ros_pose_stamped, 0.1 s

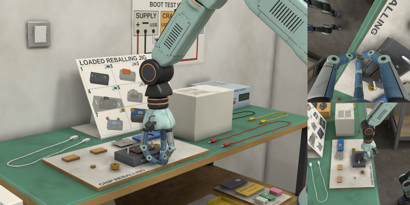R 467 -59 28, -8 2 -100, 95 -31 -9, 16, tips 0 -15 146, 16 8 147, -13 7 146. Camera -38 959 445, 45 -87 -22, -88 -47 2
pose: {position: {x: 0.4672, y: -0.0591, z: 0.0275}, orientation: {x: -0.810, y: -0.585, z: 0.027, w: 0.033}}
gripper: {position: 0.0162}
thumb: {thumb_x: 0.0000, thumb_y: -0.0152, thumb_z: 0.1464}
index: {index_x: 0.0158, index_y: 0.0082, index_z: 0.1465}
middle: {middle_x: -0.0134, middle_y: 0.0074, middle_z: 0.1464}

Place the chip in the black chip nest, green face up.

pose: {position: {x: 0.4663, y: -0.0599, z: 0.0259}, orientation: {x: -0.810, y: -0.585, z: 0.029, w: 0.034}}
gripper: {position: 0.0078}
thumb: {thumb_x: 0.0000, thumb_y: -0.0107, thumb_z: 0.1464}
index: {index_x: 0.0110, index_y: 0.0063, index_z: 0.1465}
middle: {middle_x: -0.0096, middle_y: 0.0055, middle_z: 0.1464}
